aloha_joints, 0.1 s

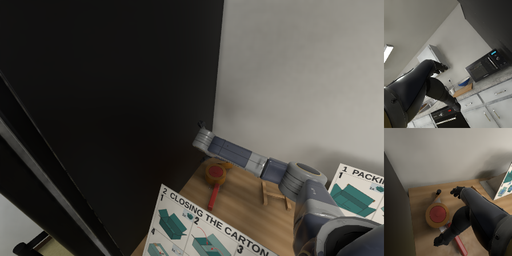R joints 42 66 -83 78 29 -99 131, 584 -324 171, 32 5 -95, -6 -100 -7, 96, tips 15 -24 116, 21 117 117, 4 118 118, -13 119 114, -28 113 96. L joints -8 34 94 130 43 -64 -60, 328 556 388, 61 61 -50, -36 -35 -87, 96, tips 15 12 123, 21 -105 125, 4 -106 126, -13 -107 122, -28 -103 103. Torso joints 659. Base. Head -20 36. Camera 116 -30 737, 76 -28 -58, -34 -94 0
[-0.145, 0.589, 1.641, 2.263, 0.752, -1.121, -1.049, 1.00, 0.015, 0.012, 0.123, 0.021, -0.105, 0.125, 0.004, -0.106, 0.126, -0.013, -0.107, 0.122, -0.028, -0.103, 0.103, 0.725, 1.151, -1.446, 1.365, 0.500, -1.728, 2.294, 1.00, 0.015, -0.024, 0.116, 0.021, 0.117, 0.117, 0.004, 0.118, 0.118, -0.013, 0.119, 0.114, -0.028, 0.113, 0.096, 0.659, 0.000, 0.000, 0.000, -0.350, 0.621]

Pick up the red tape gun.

[-0.146, 0.589, 1.642, 2.263, 0.753, -1.120, -1.050, 1.00, 0.015, 0.013, 0.123, 0.021, -0.106, 0.124, 0.004, -0.106, 0.125, -0.013, -0.107, 0.122, -0.028, -0.104, 0.102, 0.677, 1.100, -1.408, 1.229, 0.475, -1.699, 2.398, 1.00, 0.015, -0.025, 0.116, 0.021, 0.117, 0.117, 0.004, 0.119, 0.118, -0.013, 0.119, 0.115, -0.029, 0.115, 0.093, 0.660, 0.000, 0.000, 0.000, -0.348, 0.620]
